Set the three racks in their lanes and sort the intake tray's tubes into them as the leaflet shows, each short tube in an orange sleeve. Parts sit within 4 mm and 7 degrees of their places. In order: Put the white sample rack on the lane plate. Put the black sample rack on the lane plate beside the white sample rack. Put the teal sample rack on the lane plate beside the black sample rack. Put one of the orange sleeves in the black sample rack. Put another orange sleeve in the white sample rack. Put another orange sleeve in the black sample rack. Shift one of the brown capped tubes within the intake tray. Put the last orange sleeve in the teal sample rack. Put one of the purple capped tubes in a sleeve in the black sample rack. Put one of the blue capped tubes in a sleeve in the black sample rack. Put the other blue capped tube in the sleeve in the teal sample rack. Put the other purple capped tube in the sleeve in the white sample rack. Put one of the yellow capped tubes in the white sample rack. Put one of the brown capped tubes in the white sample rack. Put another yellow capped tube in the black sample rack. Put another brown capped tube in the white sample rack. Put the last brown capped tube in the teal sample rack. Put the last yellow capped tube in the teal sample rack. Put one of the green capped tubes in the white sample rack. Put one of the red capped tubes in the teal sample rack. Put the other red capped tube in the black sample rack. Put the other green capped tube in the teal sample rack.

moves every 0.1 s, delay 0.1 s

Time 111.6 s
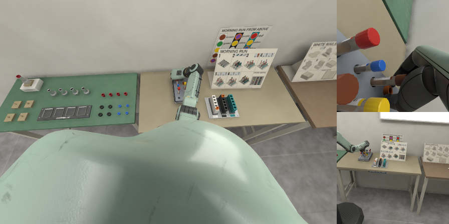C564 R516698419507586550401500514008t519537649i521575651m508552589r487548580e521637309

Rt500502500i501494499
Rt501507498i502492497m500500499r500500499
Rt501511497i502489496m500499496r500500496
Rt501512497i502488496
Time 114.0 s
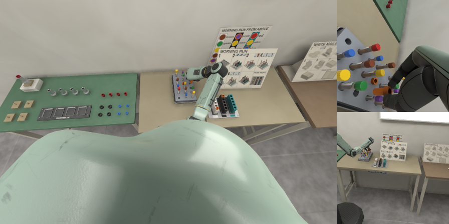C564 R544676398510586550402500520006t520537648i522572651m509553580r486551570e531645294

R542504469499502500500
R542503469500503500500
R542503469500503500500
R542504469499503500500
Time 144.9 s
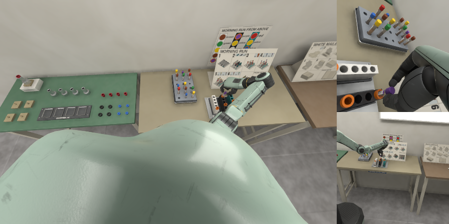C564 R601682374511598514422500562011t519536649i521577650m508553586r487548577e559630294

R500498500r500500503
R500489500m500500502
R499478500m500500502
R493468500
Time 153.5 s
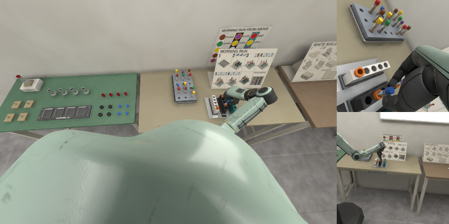C564 R602681356514598511440500580011t520535649i520578651m508552588r487548579e550644279

R500494500r500500501
R500483500
R499474501
R496470502
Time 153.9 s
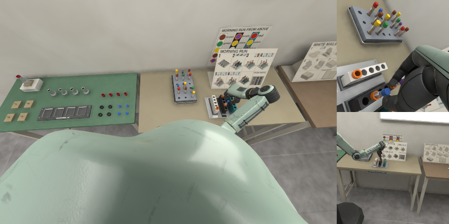C564 R602677356514598511440500580012t520535649i520578651m508553589r487548579e550644279

R486476507499499501500
R473489513498498502500
R463499519498498502500
R458504522498498502500
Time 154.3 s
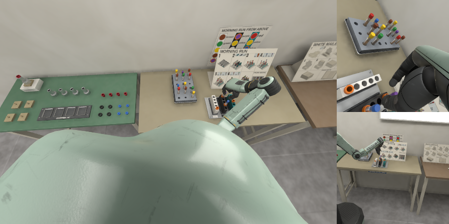C564 R594669361513599509439500579012t520535649i520578651m508553589r487548579e550643282

R455505523498497502500
R455505522499497503500
R455505522499497503500
R455505522499497502500
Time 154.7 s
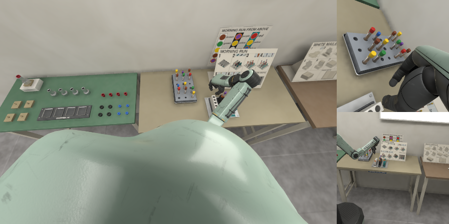C564 R574671371509599507436500577012t520535649i520578651m508553589r487548579e541645286

R454505523499497502500
R454505523498497503500
R455505523498498503500
R456505523499498502500
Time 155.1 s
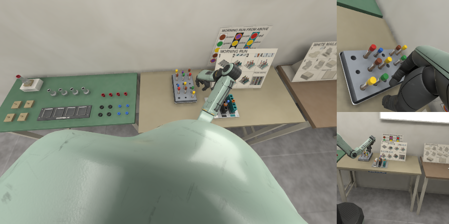C564 R553673381506600504432501574012t520535649i520578651m508553589r487548579e534646290

R455505522499497502500
R455505522499497503500
R456504522499497502500
R457504522499497502500
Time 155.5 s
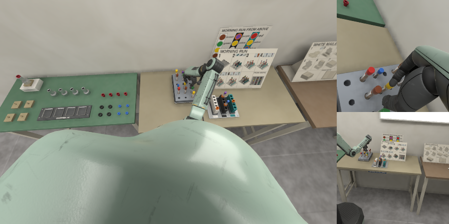C564 R533675391502600501429501571012t520535649i520578651m508553589r487548579e527645296

R464504518499498502500
R474503513
R485502507500499501500
R494500502
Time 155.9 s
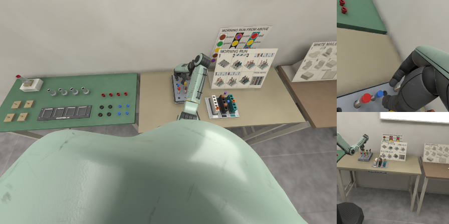C564 R519677398501600499427501569012t520535649i520578651m508553589r487548579e521642302

hold
hold
hold
R500508501
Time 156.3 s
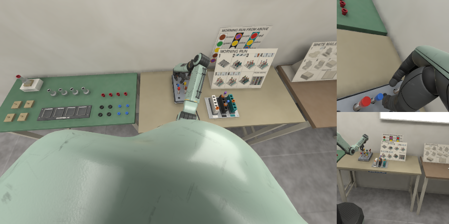C564 R518677398500600500427501568012t520535649i520578651m508553589r487548579e521642302

R501516501501500501500
R501523500
R500525499t500503500i501497500
R500522499t500506500i501493500
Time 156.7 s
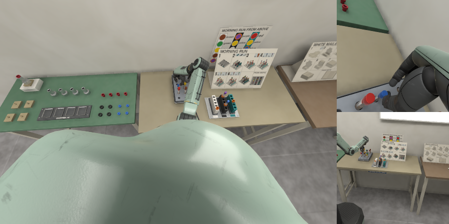C564 R518686398499600500427499568011t520535649i521577651m508553589r487548579e520644300

R500514500
R500507500t500505500i501493500
Ri501493500
Rt500504499i500495499m500500499r500500499
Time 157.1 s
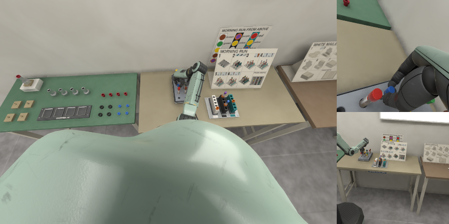C564 R518690398499600500427499568003t520540649i522571651m508553590r487548579e520644299

Ri500497498m500500497r500501497
Rm500500496r500500497
Rm500500496r500500497
R500498500
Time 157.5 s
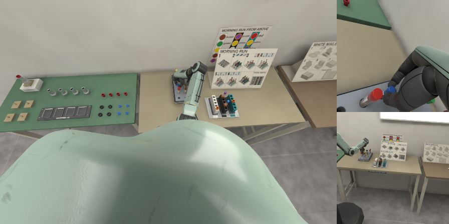C564 R518690398499600500427499568003t519540649i521571650m508553586r487549577e520644299

R500490500
R500480500
R500473500
R500469500i501496499m500500499r500501499
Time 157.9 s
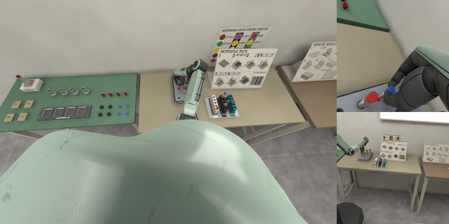C564 R518683398500600501427499568003t519540649i521571650m508553585r487548575e521643300

R502462500
R506457499
R517463494499501500500
R529473490
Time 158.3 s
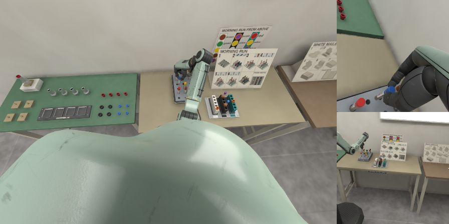C564 R520667398500600501427499569003t519540649i522571650m508553584r487549574e522641303

R540485486
R547492484500501500500
R549496484
R549496484499501500500
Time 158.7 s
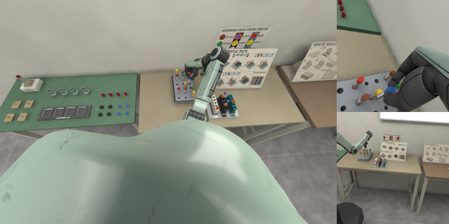C564 R538661391500600501428499570003t519540649i522571650m508553584r487549574e530639302

R548496483499501500500
R549496483499502500500
R549496483
R549496484500501499500
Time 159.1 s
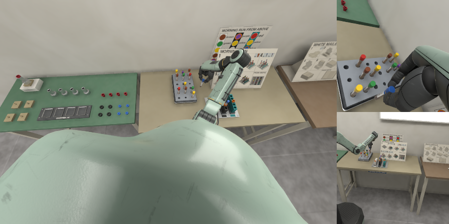C564 R560659384499600500430499571003t519540649i522571650m508553584r487549574e540637300

R548496484500501499500
R548495483
R548495483499501500500
R548496483499502500500
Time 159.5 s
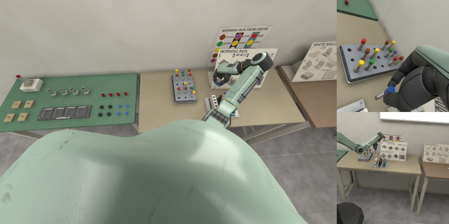C564 R584657375499600500431499572003t519540649i522571650m508553584r487549574e555630298

R549496484500502499500
R548496484
R547499483500501499500
R545505484t501503499
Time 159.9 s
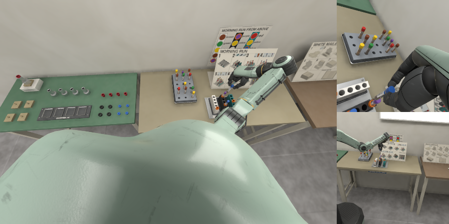C564 R606656368499600500432499574003t519540649i522571650m508553584r487549574e567621296

R537518488500501499500
R526529492500501499500
R514529495
R505521499
